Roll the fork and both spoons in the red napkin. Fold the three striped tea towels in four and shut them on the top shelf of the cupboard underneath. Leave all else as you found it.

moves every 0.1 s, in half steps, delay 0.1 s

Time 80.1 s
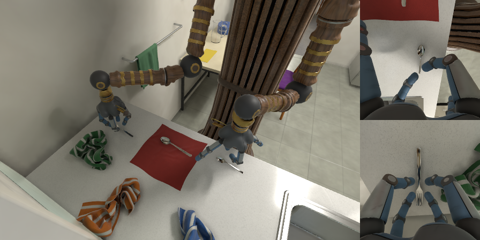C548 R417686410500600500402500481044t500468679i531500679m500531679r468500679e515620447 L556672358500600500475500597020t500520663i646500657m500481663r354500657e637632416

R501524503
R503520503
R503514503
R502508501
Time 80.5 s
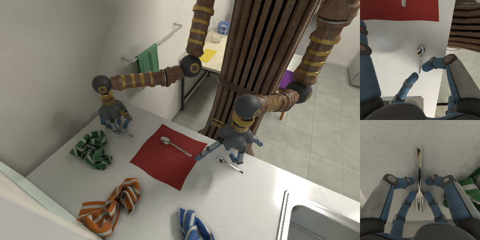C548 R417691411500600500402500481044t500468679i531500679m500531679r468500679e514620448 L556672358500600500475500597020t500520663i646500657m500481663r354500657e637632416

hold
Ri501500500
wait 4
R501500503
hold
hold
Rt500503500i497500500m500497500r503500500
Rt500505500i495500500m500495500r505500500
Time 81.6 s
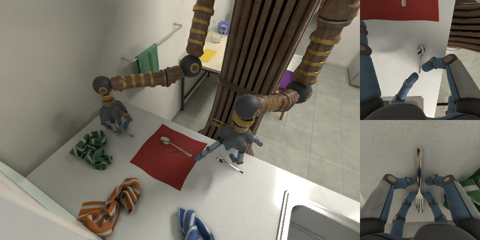C548 R417692411500600500402500481044t500468679i532500679m500531679r468500679e514620448 L556672358500600500475500597020t500520663i646500657m500481663r354500657e637632416

Rt500505500i495500500m500495500r505500500
Rt500505500i495500500m500495500r505500500
Rt500505500i495500500m500495500r505500500
Rt500505500i495500500m500495500r505500500
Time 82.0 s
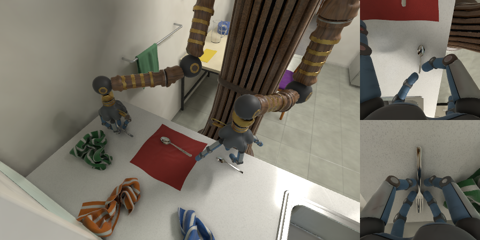C548 R417692411500600500402500481032t500474679i527500679m500526679r474500679e514620448 L556672358500600500475500597020t500520663i646500657m500481663r354500657e637632416

Rt500505500i494500500m500494500r506500500
Rt500505500i494500500m500494500r506500500
Rt500505500i494500500m500494500r506500500
Rt500505500i494500500m500494500r506500500
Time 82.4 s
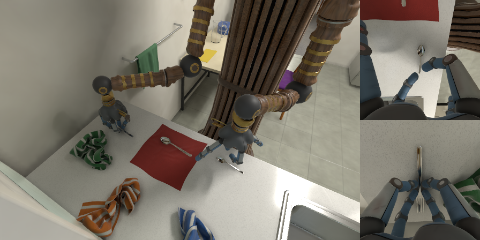C548 R417692411500600500402500481020t500480679i520500679m500520680r479500680e514620449 L556672358500600500475500597020t500520663i646500657m500481663r354500657e637632416

Rt500505500i494500500m499493499r507500499
R502502501t500501500i494500500m499492499r508501499
Ri499500499m499492498r508501498
Rm499491498r508502498
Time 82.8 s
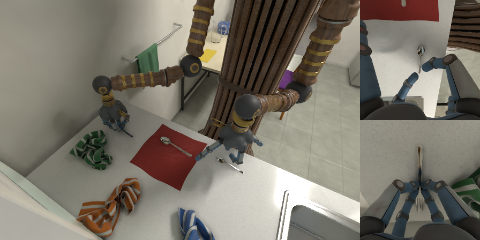C548 R417692411500600500402500481014t500483680i516500680m501517681r483498681e514620448 L556672358500600500475500597020t500520663i646500657m500481663r354500657e637632416

Rm499491498r509502498
Rm498491498r509502498
Rm498491497r510502497
Rt500505498i495499498m498490495r509503495
Rt500507496i491500495m497487492r512503492
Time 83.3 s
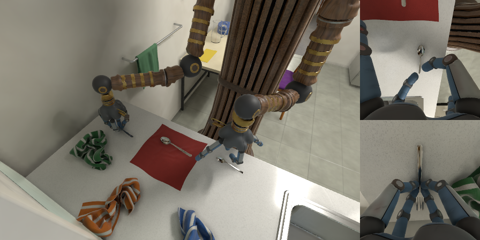C548 R417691411499600500402499481012t500483679i516500679m503514682r486497682e514620448 L556672358500600500475500597020t500520663i646500657m500481663r354500657e637632416

Rt500506497i492500496
Ri492500497r511504494
Ri493499497m497489494
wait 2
R502496501
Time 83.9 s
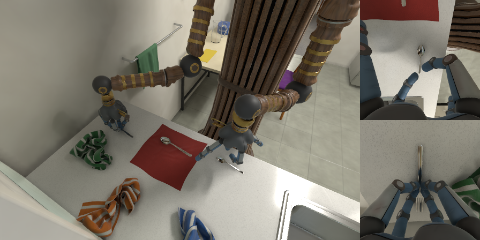C548 R417692411500600500402500481008t500485678i513501678m503513680r487496680e514620448 L556672358500600500475500597020t500520663i646500657m500481663r354500657e637632416

R504490501
R502484501
R501482503t500504498
R501482503i494501497m499490495r510501495
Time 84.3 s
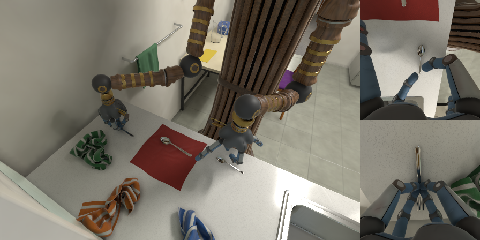C548 R417689411500600500402500481003t500487678i512499677m500510679r489499679e515620448 L556672358500600500475500597020t500520663i646500657m500481663r354500657e637632416

R502482501t500500502i501501502m500498500r503501500
Rt500502502i498501502m500499500r505501500
Rt500504501i497501501m500499499
Rt500506500i494501500r506501498
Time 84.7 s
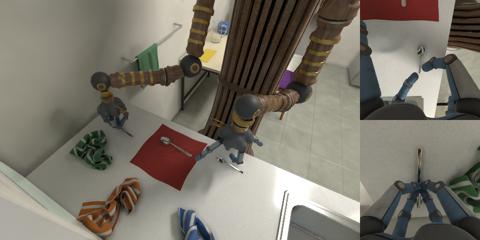C548 R417687411500600500402500481005t500487680i513499680m500511680r488499681e515620448 L556672358500600500475500597020t500520663i646500657m500481663r354500657e637632416

Rt500503498i496500498m500495498r507501496
Rt500506497i492500496m500490496r511500494
Ri492500495
Rt500506497i492500496m500490496
R504492501t500504497i494500496m500493496r508500495
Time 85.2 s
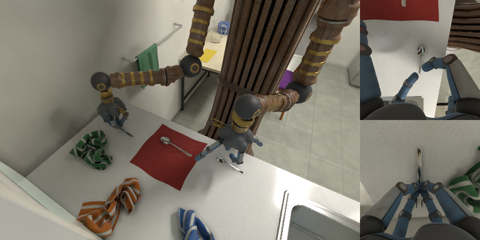C548 R417687411500600500402500481003t500489680i511500680m500511681r489500681e514620448 L556672358500600500475500597020t500520663i646500657m500481663r354500657e637632416

R506480502t500497499i502500498m500501498r499500497
R509472504500498500500t500489499i511500499m500511498r489501498
R511470506500494500500t500487499i513500499m500514498r486501498
R507474505500488500500t500490500i511501500m500512500r488500499
